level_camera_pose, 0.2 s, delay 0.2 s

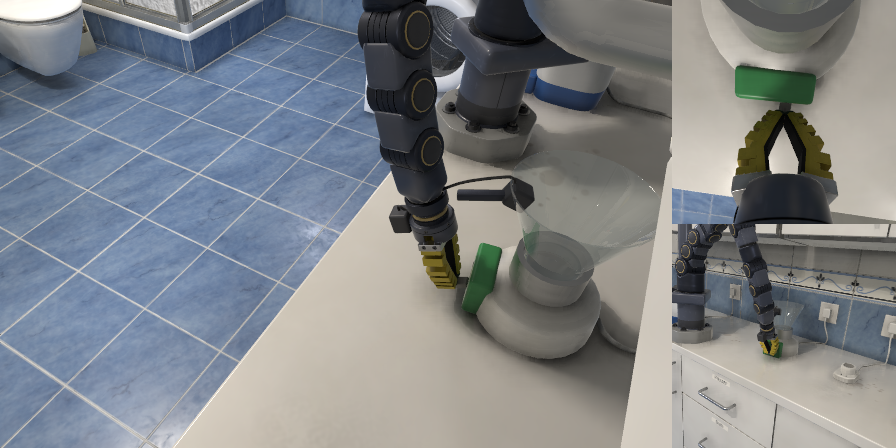R 141 461 389, 34 93 -14, -36 -1 -93, 0. Camera 499, 1 70 71, 100 -2 0
R535615347534593486464499407000

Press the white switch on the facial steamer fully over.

R533608348534593486464499407043
